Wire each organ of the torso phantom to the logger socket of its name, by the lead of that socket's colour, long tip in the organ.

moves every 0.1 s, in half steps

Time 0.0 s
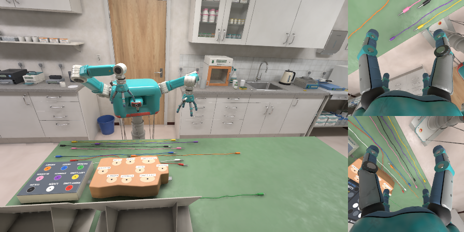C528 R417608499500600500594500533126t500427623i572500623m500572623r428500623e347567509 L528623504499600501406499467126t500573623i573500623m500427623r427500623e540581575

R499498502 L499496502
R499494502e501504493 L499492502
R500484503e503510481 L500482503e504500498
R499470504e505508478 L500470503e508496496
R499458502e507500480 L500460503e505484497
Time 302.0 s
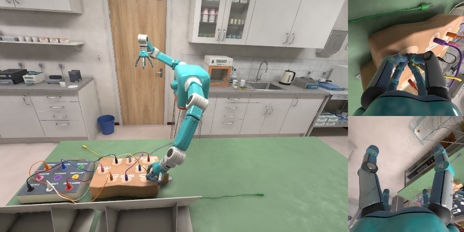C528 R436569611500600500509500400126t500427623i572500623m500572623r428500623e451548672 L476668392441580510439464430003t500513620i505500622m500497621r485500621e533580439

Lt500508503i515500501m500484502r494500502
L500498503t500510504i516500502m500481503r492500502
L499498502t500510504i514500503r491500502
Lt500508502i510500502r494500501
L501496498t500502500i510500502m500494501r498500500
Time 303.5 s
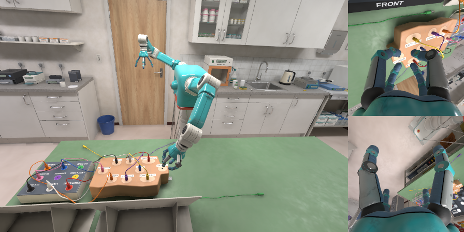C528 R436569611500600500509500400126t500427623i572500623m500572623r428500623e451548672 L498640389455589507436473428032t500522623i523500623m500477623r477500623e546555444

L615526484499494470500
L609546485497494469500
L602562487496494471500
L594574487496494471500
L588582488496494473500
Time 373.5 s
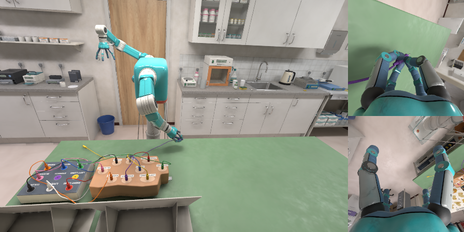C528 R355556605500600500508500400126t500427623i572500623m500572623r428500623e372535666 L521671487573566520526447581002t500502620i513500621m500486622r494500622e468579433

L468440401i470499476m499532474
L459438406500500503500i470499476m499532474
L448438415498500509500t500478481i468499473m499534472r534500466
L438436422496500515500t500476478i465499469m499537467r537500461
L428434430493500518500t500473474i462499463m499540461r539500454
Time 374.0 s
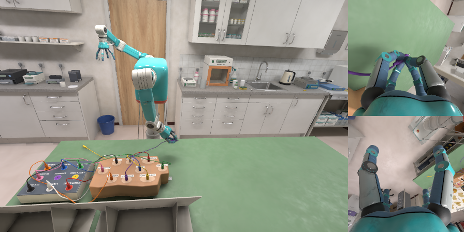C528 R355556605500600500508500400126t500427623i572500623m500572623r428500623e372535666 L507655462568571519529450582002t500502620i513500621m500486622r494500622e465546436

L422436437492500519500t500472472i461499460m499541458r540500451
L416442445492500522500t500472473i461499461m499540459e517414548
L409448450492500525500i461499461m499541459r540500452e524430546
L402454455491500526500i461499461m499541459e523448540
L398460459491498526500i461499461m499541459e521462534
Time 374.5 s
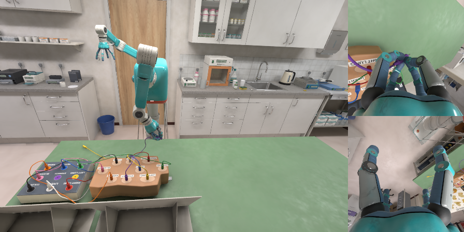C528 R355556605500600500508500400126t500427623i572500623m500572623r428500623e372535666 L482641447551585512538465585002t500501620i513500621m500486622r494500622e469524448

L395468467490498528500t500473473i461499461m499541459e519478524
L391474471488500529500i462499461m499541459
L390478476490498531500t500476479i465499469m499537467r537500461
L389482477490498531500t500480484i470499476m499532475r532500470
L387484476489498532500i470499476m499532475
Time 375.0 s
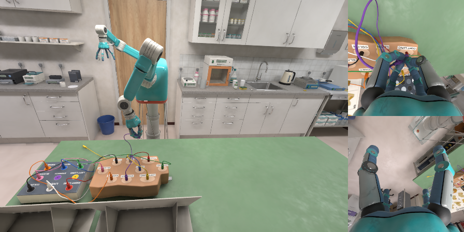C528 R355556605500600500508500400126t500427623i572500623m500572623r428500623e372535666 L454635439528596505544483588002t500501620i513500621m500486622r494500622e473521452

L388486474490498534500i470499476m499533474r533500469
L389490470490498534500i470498476m499533474
L392492464490498534500i470498476m499533474
L393494460491500532500i470498476m498533474
L394496456490500531500i470498476m498533474
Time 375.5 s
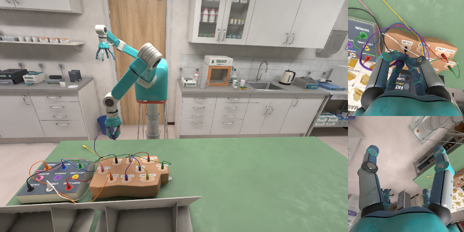C528 R355556605500600500508500400126t500427623i572500623m500572623r428500623e372535666 L422633431497600496544505590002t500501620i513500621m500486622r494500622e471527447

L396498450490498531500i470498476m498533474
L397500445491498532500t500479482i468498473m498534471r534500466
L398502444491498532500i468498473m498534471
L398504444491498529500t500476478i465498468m498537466r537500460
L400504442491498529500t500474475i463499463m499540461r539500455
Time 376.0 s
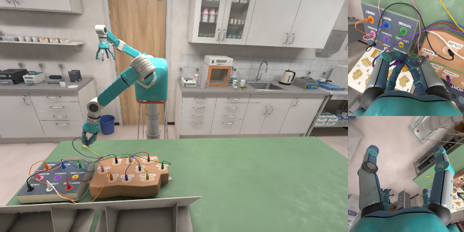C528 R355556605500600500508500400126t500427623i572500623m500572623r428500623e372535666 L390634415467594487537526589002t500501620i513500621m500486622r494500622e463539439

L398506441493500528500t500473473i461499460m499541458r540500451
L397508442492500525500i461499460m499541458
L400516445494498523500i462499460m499541458
L413540451495498522500i462498460m499541458
L430568462495500519500i462498460m499541458e441584492
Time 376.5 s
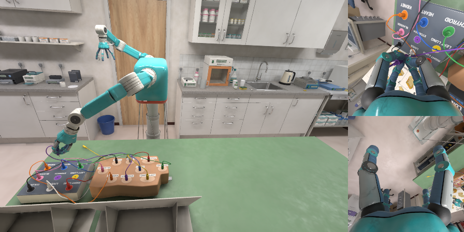C528 R355556605500600500508500400126t500427623i572500623m500572623r428500623e372535666 L364638400449584482530537588002t500501620i513500621m500486622r494500622e449559433

L461592478496500515500i462498460m498541458e452578499
L488602493497500510500i462498460m498541458
L503590500i462498460m498541458
L504566501t500476479i465498469m498537467r537500461
L503544500t500480484i470500475m500533474r533500469
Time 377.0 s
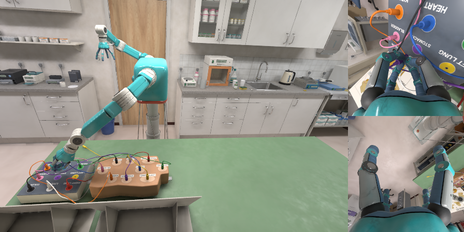C528 R355556605500600500508500400126t500427623i572500623m500572623r428500623e372535666 L357663397441578480526542587002t500501620i513500621m500486622r494500622e441577433

L503528500
hold
L502500501
hold
hold
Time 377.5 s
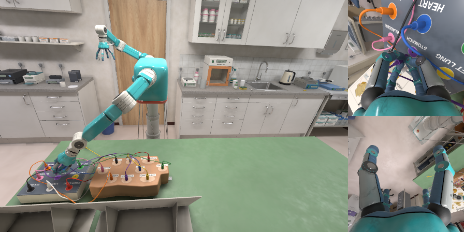C528 R355556605500600500508500400126t500427623i572500623m500572623r428500623e372535666 L357667397441578479526543587002t500501620i513500621m500486622r494500623e440581434

hold
hold
hold
hold
L501496498
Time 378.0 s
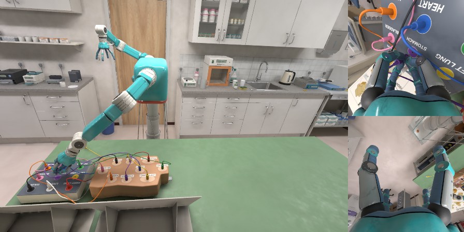C528 R355556605500600500508500400126t500427623i572500623m500572623r428500623e372535666 L357667397441578479526543587002t500501620i513500621m500486622r494500623e440580434

hold
hold
hold
L500506503
L500516503
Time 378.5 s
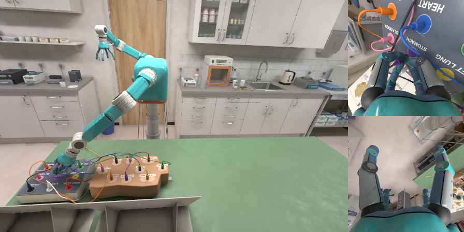C528 R355556605500600500508500400126t500427623i572500623m500572623r428500623e372535666 L357668397441578479526543587002t500501620i513500621m500486622r494500623e440581434

L502516501
L501508498
L500504497
L498502496
L499502494
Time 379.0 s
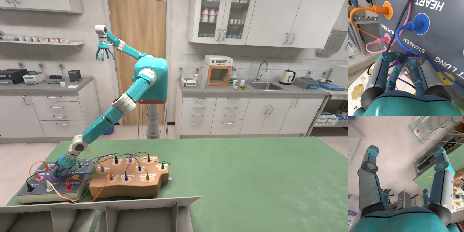C528 R355556605500600500508500400126t500427623i572500623m500572623r428500623e372535666 L356671396441578479526542587002t500501620i513500621m500486622r494500623e439585435

L499502494
L500504497t500479482i468500473m500534471r534500466
L501506498t500476478i465500467m500537466r537500460
L501508498t500474474i462500462m500540460r539500454
L500506497t500473473i461500460m500541458r540500452
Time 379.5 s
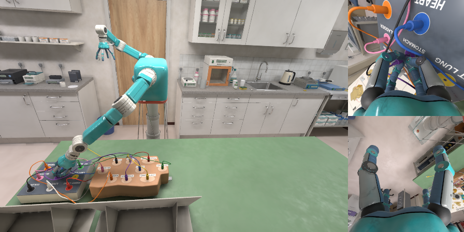C528 R355556605500600500508500400126t500427623i572500623m500572623r428500623e372535666 L356672396441578480526542587002t500501620i513500621m500486622r494500622e439586435

hold
hold
hold
L502510501
L505516504
L503520503
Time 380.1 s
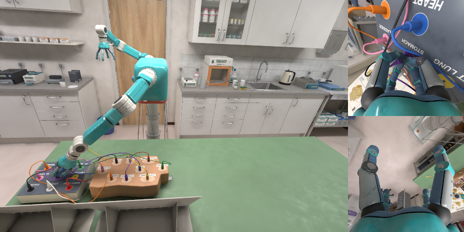C528 R355556605500600500508500400126t500427623i572500623m500572623r428500623e372535666 L356673396441578479526543587002t500501620i513500621m500486622r494500622e439587435

L503524503
L503526503
L503526503
hold
hold
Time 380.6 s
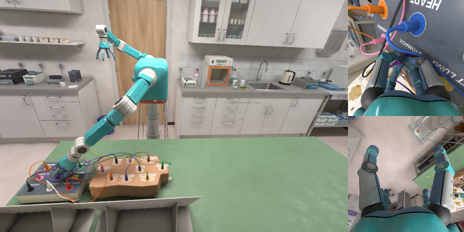C528 R356556606500600500508500400126t500427623i572500623m500572623r428500623e372535666 L357674397440577478525544586002t500501620i513500621m500486622r494500622e439589436

L503524503
hold
L503522503t500474475m500541459r539500453
L503510503t500482484i468500473m500534472r532500468
L502500501t500502498i488500493m500514492r509500491
L500496503t500517503i505500501m500496501r489500500
Lt500519504i507500502m500494501r487500501
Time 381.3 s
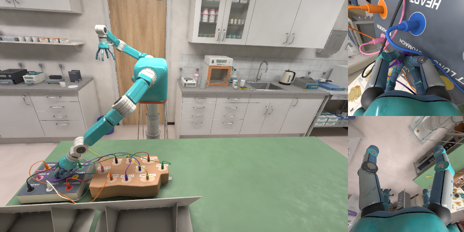C528 R355556605500600500508500400126t500427623i572500623m500572623r428500623e372535666 L357674396441578479526543587007t500505619i515500622m500485622r491500621e439587435

Lt500515504i507500502m500494501
L499496502i506500502m500495501
Lt500505501i502500500r496500501
L502496501m500499500r496500501
L507488504t500505501i499500499m500501500
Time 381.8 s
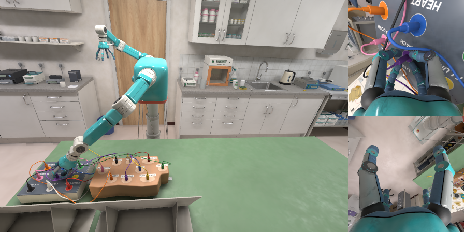C528 R355556605500600500508500400126t500427623i572500623m500572623r428500623e372535666 L356674397441578479526543587026t500518622i521500624m500478623r482500622e439587435

L515478504t500504502i499500500
L521460510t500501501r500500501
L526448519502498501500t500498500m500501500r501500500
L522442536510492503500
L516440553520484507500
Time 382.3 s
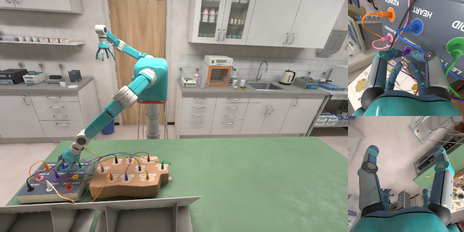C528 R355556605500600500508500400126t500427623i572500623m500572623r428500623e372535666 L361663401441578480524540588027t500520624i520500623m500480623r480500623e443572433

L506440565531476510500
L496444570541468511500
L495454574546464510500
L500468575549462510500
L505482575552460510500
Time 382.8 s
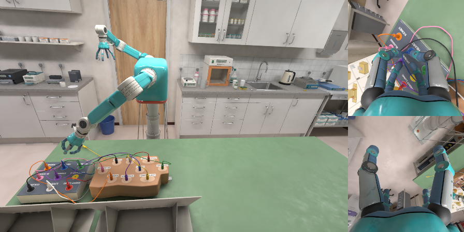C528 R355556605500600500508500400126t500427623i572500623m500572623r428500623e372535666 L361650420438578491493506600027t500520623i520500623m500480623r480500623e450561432

L512492573552460507500
L516498571553462505500
L517500567554462504500
L517502567554462501500
L517504567554462498500
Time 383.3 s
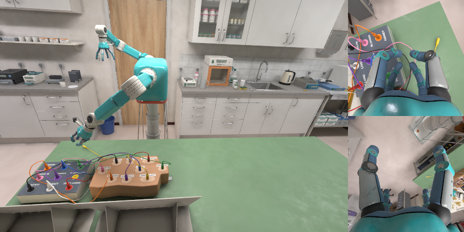C528 R355556605500600500508500400126t500427623i572500623m500572623r428500623e372535666 L364650440435576506459458581027t500520623i520500623m500480623r480500623e454561432

L513504568555462497500
L509504567555462497500
L503504568554462495500
L495504569553464492500
L485506568553466490500
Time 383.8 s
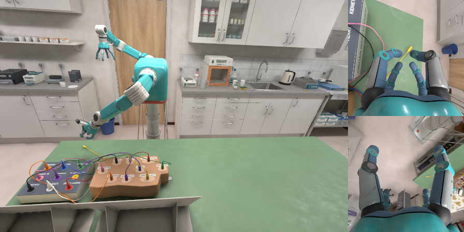C528 R355556605500600500508500400126t500427623i572500623m500572623r428500623e372535666 L366651459434572521435431532027t500520623i520500623m500480623r480500623e457569432

L473506566554466488500
L459508565553466487500
L450512563551468485500
L451524555546470486500
L457542545540474486500e466578521
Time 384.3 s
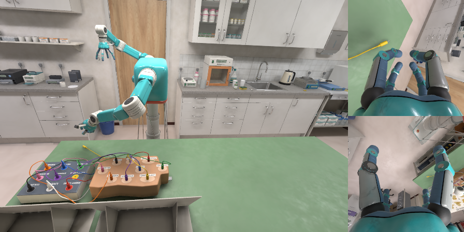C528 R355556605500600500508500400126t500427623i572500623m500572623r428500623e372535666 L354656476434567534425438477027t500520623i520500623m500480623r480500623e451589434

L473550529529482490500
L488544511515492494500
L499528502
L503510500
L503500500500500500500
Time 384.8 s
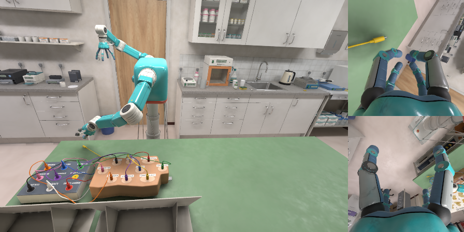C528 R355556605500600500508500400126t500427623i572500623m500572623r428500623e372535666 L351665480435566538424447462027t500520623i520500623m500480623r480500623e447599437

hold
L500496500i501500500
L498506496t500501500r499500500
L495524493
L493546489500498500500
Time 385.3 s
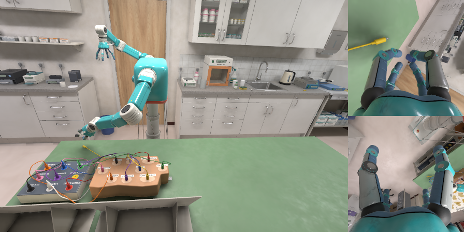C528 R355556605500600500508500400126t500427623i572500623m500572623r428500623e372535666 L350668480435566538424447462027t500521623i521500623m500480623r480500623e446600438

L489566485
L490570484
L492564488
L496550492500498500500
L499534494
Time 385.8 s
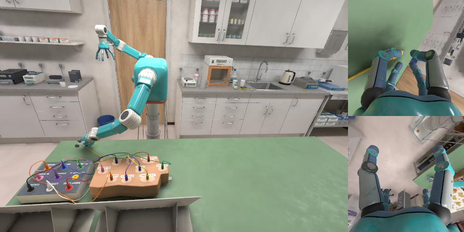C528 R355556605500600500508500400126t500427623i572500623m500572623r428500623e372535666 L347686477435566537425447461028t500521623i521500623m500480623r479500623e443611444

L500520497
L500512500t500498500i499500500m500501500r501500500
L503508500t500494500i495500500m500505500r505500500
L504510498
L504510498500500500500t500494500i502500501m500498501r506500500
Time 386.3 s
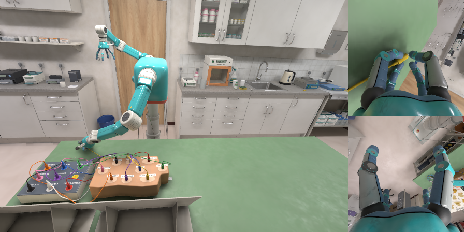C528 R355556605500600500508500400126t500427623i572500623m500572623r428500623e372535666 L347689476434565537425447461018t500516623i516500622m500485623r482500623e443614446

Lt500494500r506500500
L506510499t500494500r506500500
Lt500494500r506500500
Lt500494500r506500500
Lt500494499r506500499
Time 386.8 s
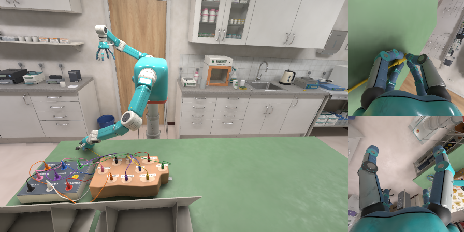C528 R355556605500600500508500400126t500427623i572500623m500572623r428500623e372535666 L347689476434565537425446461010t500509624i516500622m500485622r489500624e443615447

Lt500495499r507500499
Lt500492495i491500496m500509496r513500493
Lt500479484i473500482m500527482r530500475
Lt500470471i461500464m500539464r540500454
Lt500469469i460500460m500540459r540500450
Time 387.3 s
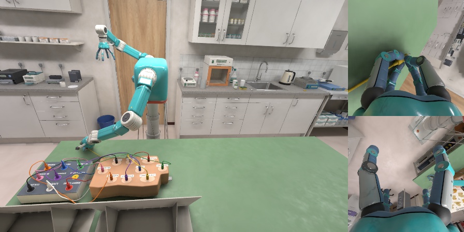C528 R355556605500600500508500400126t500427623i572500623m500572623r428500623e372535666 L347689476434565537425447461003t500503621i514500621m500487621r494500623e443615447

Li461500461r540500451
L506504499t500472472
L507498501
L508486499
L508472499
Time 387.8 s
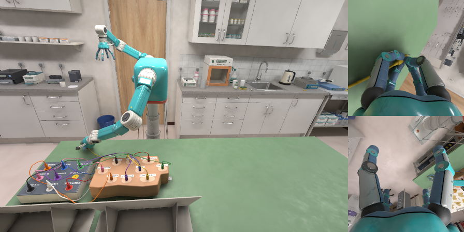C528 R355556605500600500508500400126t500427623i572500623m500572623r428500623e372535666 L348689476434566537425447461002t500501620i513500621m500486621r494500622e444613446

L506462499t500474476i464500466m500538464r538500457
L506462499t500478482i469500475m500533473r534500467
L504472498t500480483i471500477m500532475r533500469
hold
hold
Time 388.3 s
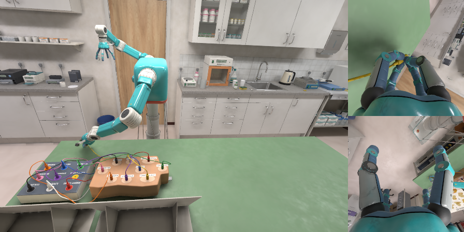C528 R355556605500600500508500400126t500427623i572500623m500572623r428500623e372535666 L349681475434566537425447461002t500502620i513500621m500486622r494500623e444607442

hold
hold
L502494501i470499477
L504480498i470499477
L508462496496502502500i470499477m499532474
L515440492486508504500i470499477m499532474
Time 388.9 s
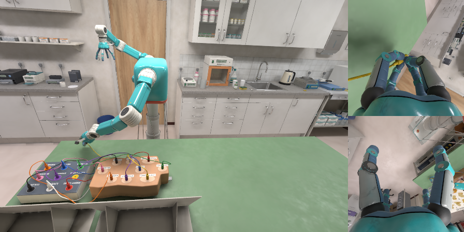C528 R355556605500600500508500400126t500427623i572500623m500572623r428500623e372535666 L350676475434566536425445463002t500502620i513500621m500486622r494500623e445603440

L520424485474512507500i470499477m499532474
L525414474462518508500i470499477m499532474
L528416461454522508500i470499477m499532474
L528426448448524509500i470499477m499532474
L529440441448526506500i470499477m499532474
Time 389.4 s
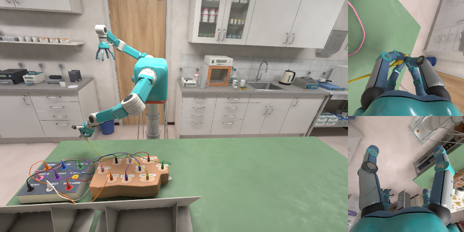C528 R355556605500600500508500400126t500427623i572500623m500572623r428500623e372535666 L357655463435573521426433503002t500502620i513500621m500486622r494500623e452583433

L528452435448528503500i470499477m499532474
L528462429446530502500i470499477m499532474
L526470428446530499500i470499477m499532474
L526476428446530496500i470499477m499532474
L525480427447532495500i470499477m499532474
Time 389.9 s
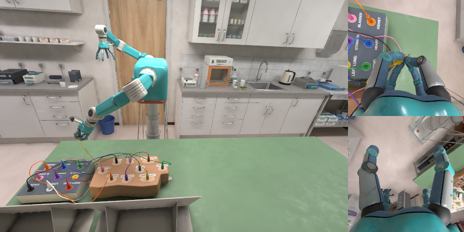C528 R355556605500600500508500400126t500427623i572500623m500572623r428500623e372535666 L364647444438579500435448555002t500502620i513500621m500486622r494500623e455563432

L525482427447532492500i470499477m499532474
L525480427448532490500i470499477m499532474
L525480427448532488500i470499477m499532474
L524482424449532486500i470498477m499532474
L526482422452530483500i470498477m499532474
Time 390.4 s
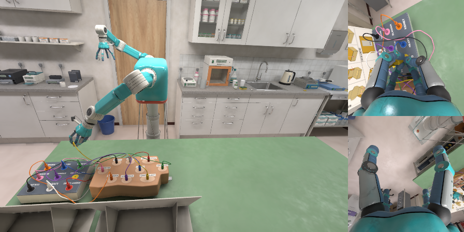C528 R355556605500600500508500400126t500427623i572500623m500572623r428500623e372535666 L371642422444580480455491589002t500501620i513500621m500486622r494500623e457553434

L527486418453530481500i470498477m498532474
L528492414453530479500i470498477m498532474
L528512417457528477500i470498477m498532474
L524538424463526479500i470498477m498532474
L514570455472520484500i470500476m500532475
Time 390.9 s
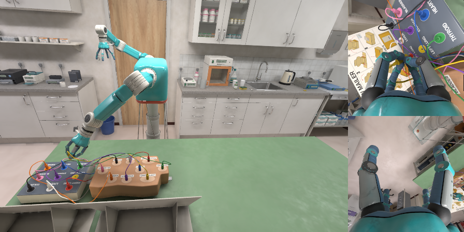C528 R355556605500600500508500400126t500427623i572500623m500572623r428500623e372535666 L377645402451579463480531593002t500501620i513500621m500486622r494500623e457555433

L504590485482512490500
L500584500t500478482i468500474m500533473r534500466e482574493
L500564500498500499500t500480483i470500476m500532475r533500469e487554497
L499540502e494540501
L502526501
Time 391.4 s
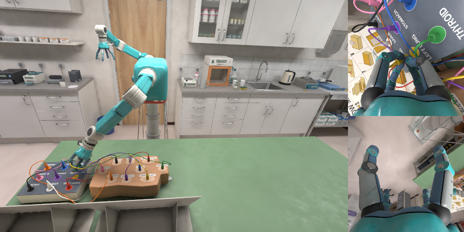C528 R355556605500600500508500400126t500427623i572500623m500572623r428500623e372535666 L378666400453579460487539591002t500501620i513500621m500486622r494500623e454572432

L503510500
L502502501
hold
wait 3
L500506503
L500514503
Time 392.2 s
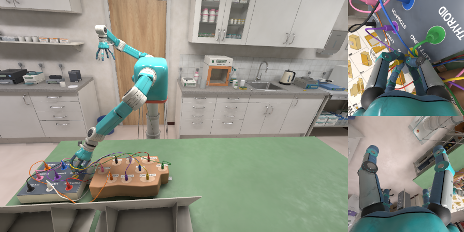C528 R355556605500600500508500400126t500427623i572500623m500572623r428500623e372535667 L378668400453579460486539591002t500501620i513500621m500486622r494500623e454574432

L500514500
L500508497
L501504496
L501504496
L501504496
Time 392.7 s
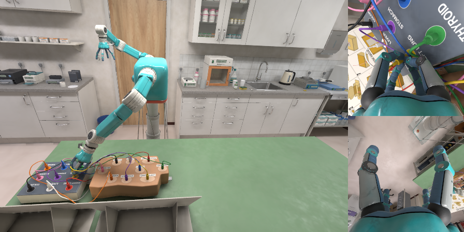C528 R355556605500600500508500400126t500427623i572500623m500572623r428500623e372535667 L378670400453579460486539591002t500501620i513500621m500486622r494500623e453577432

hold
L501502498t500478482i468500473m500534472r534500466
L501504498t500479482i469500474m500533473r534500467
L503506500i468500473r534500466
L503508500t500476478i465500468m500537467r537500460
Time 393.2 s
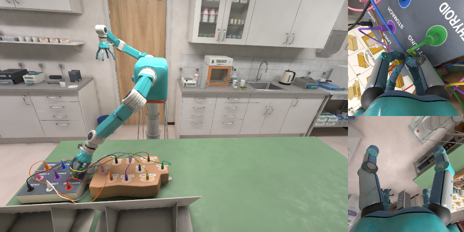C528 R355556605500600500508500400126t500427623i572500623m500572623r428500623e372535667 L377671399453578460486539591002t500501620i513500621m500486622r494500623e453578432

Lt500474475i462500463m500539462r539500454
Lt500473473i461500460m500540459r540500451
hold
hold
L506506499
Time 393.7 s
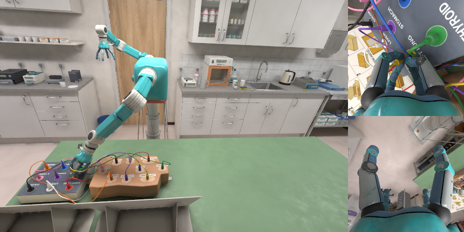C528 R355556605500600500508500400126t500427623i572500623m500572623r428500623e372535667 L377671399453578459486539591002t500501620i513500621m500486622r494500622e453578432

L507504501
L506504502
L505504504
L500502503
L496500502t500474476i463500464m500539463r539500456
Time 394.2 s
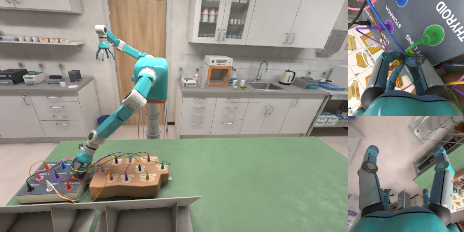C528 R355556605500600500508500400126t500427623i572500623m500572623r428500623e372535667 L378672400454579459486539591002t500501620i513500621m500486622r494500622e454578432

L494498501t500479482i468500473m500534472r535500466
L494498498t500476479i465500469m500537467r537500461
L494498495t500474475i463500463m500539461r539500454
L497498495t500473473i462500460m500541458r540500451
L498498493
